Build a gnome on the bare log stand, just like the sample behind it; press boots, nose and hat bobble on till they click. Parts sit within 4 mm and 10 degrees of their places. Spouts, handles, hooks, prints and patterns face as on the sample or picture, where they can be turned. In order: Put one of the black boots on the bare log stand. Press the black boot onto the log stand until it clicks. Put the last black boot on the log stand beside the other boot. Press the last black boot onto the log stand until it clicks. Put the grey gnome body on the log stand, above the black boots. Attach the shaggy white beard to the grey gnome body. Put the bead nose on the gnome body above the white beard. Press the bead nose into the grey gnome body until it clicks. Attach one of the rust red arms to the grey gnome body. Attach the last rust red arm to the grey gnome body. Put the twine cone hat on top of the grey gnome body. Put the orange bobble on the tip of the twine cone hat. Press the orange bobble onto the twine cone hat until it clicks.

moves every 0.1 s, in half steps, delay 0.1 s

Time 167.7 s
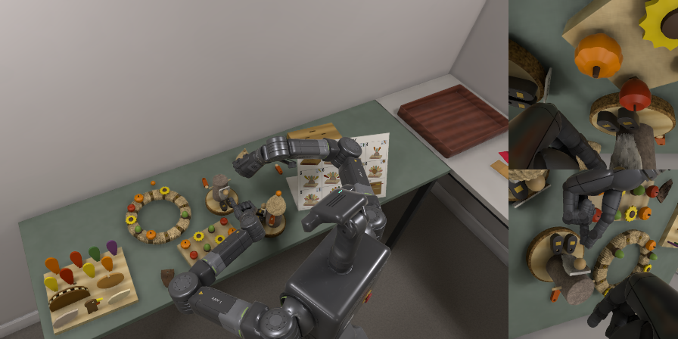C549 R511784508463550578453563438016t515525624i516569625m507544574r490540566l479539560e605767509 L504819487447500585457413474000t515462625i518451625m506456569r490459561l478460555e473795383

Lr500500501l501500501
L500496497r500500501l501500501
Li500500499
Lt500495499m500500499r500500499l500500499
R500498497500502500500t499495500i499505500 L499498498
R496500498497504500500t499489500i499510500 L497498503i500499500m500500498
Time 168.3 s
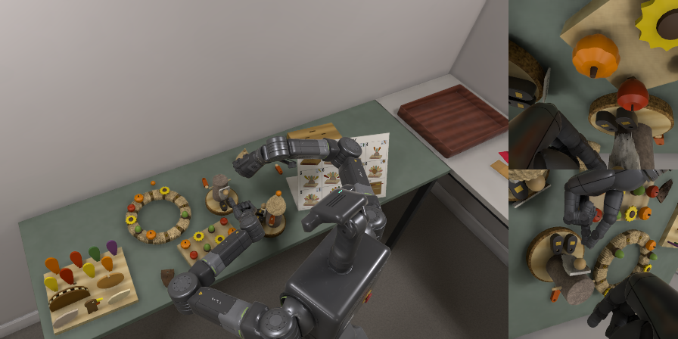C549 R511784508463550578453563438016t515525624i516569625m507544574r490540566l479539560e605767509 L504818487447500585457413474000t515463624i518452625m506456570r490459562l479460556e472795382

R490504501494510500500t500490500 L494498508
R483510504490516498500 L490498516500502500500t500495498
R477516507486522496500 L487498519t500496498
R471520509483528496500 L486498517
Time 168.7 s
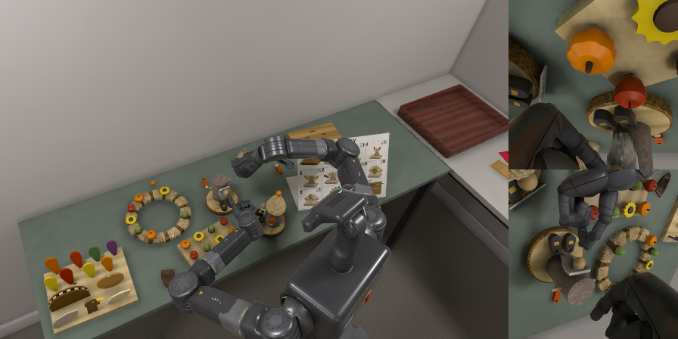C549 R510786509470554579448560439032t515515624i514579625m507544574r490540566l479539560e601768509 L502819490448500585457413474000t514463624i518452625m506456568r490459561l479460555e473794383

R468522512480534496500 L490498513
R466522513479536497500 L494498508
R466522513478536495500 L498498504i500498500
R466524513478534495500
